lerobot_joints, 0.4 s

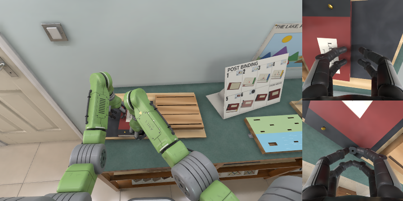R joints -33 -11 84 27 133 130 -141, 444 37 54, -5 -4 -100, 61 -79 0, 15, tips 18 -14 146, 18 16 146, -18 4 142, -18 -6 142. L joints 0 11 41 57 133 141 35, 567 170 49, 0 -13 -99, 3 99 -13, 28, tips 18 22 146, 18 -22 147, -18 -23 146, -18 21 147. Torso joints 685. Base. Camera 110 -1 727, 63 -2 -78, -2 -100 0
{"right_j1.pos": -33.0, "right_j2.pos": -10.7, "right_j3.pos": 83.6, "right_j4.pos": 26.6, "right_j5.pos": 132.9, "right_j6.pos": 129.6, "right_j7.pos": -141.2, "right_grip.pos": 12, "right_thumb_x.pos": 17.8, "right_thumb_y.pos": -14.4, "right_thumb_z.pos": 145.8, "right_index_x.pos": 18.4, "right_index_y.pos": 16.3, "right_index_z.pos": 146.2, "right_middle_x.pos": -18.4, "right_middle_y.pos": 4.4, "right_middle_z.pos": 141.6, "right_ring_x.pos": -18.4, "right_ring_y.pos": -6.1, "right_ring_z.pos": 142.0, "left_j1.pos": 0.4, "left_j2.pos": 10.6, "left_j3.pos": 41.5, "left_j4.pos": 57.5, "left_j5.pos": 132.8, "left_j6.pos": 141.2, "left_j7.pos": 35.4, "left_grip.pos": 22, "left_thumb_x.pos": 18.3, "left_thumb_y.pos": 21.7, "left_thumb_z.pos": 146.4, "left_index_x.pos": 18.4, "left_index_y.pos": -21.9, "left_index_z.pos": 146.5, "left_middle_x.pos": -18.4, "left_middle_y.pos": -22.5, "left_middle_z.pos": 146.5, "left_ring_x.pos": -18.4, "left_ring_y.pos": 21.5, "left_ring_z.pos": 146.7, "t1.pos": 685.1, "forward.pos": 0.0, "left.pos": 0.0, "turn_left.pos": 0.0}

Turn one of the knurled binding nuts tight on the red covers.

{"right_j1.pos": -33.1, "right_j2.pos": -8.8, "right_j3.pos": 74.2, "right_j4.pos": 38.4, "right_j5.pos": 132.9, "right_j6.pos": 134.7, "right_j7.pos": -91.1, "right_grip.pos": 0, "right_thumb_x.pos": 18.4, "right_thumb_y.pos": -0.8, "right_thumb_z.pos": 139.9, "right_index_x.pos": 18.4, "right_index_y.pos": -6.8, "right_index_z.pos": 136.2, "right_middle_x.pos": -18.4, "right_middle_y.pos": -5.6, "right_middle_z.pos": 136.5, "right_ring_x.pos": -18.4, "right_ring_y.pos": 3.6, "right_ring_z.pos": 137.3, "left_j1.pos": 0.3, "left_j2.pos": 10.6, "left_j3.pos": 41.3, "left_j4.pos": 57.5, "left_j5.pos": 132.8, "left_j6.pos": 141.0, "left_j7.pos": 35.5, "left_grip.pos": 24, "left_thumb_x.pos": 18.3, "left_thumb_y.pos": 21.7, "left_thumb_z.pos": 146.4, "left_index_x.pos": 18.4, "left_index_y.pos": -24.5, "left_index_z.pos": 147.5, "left_middle_x.pos": -18.4, "left_middle_y.pos": -21.5, "left_middle_z.pos": 146.5, "left_ring_x.pos": -18.4, "left_ring_y.pos": 21.8, "left_ring_z.pos": 146.8, "t1.pos": 685.1, "forward.pos": 0.1, "left.pos": 0.1, "turn_left.pos": 0.0}
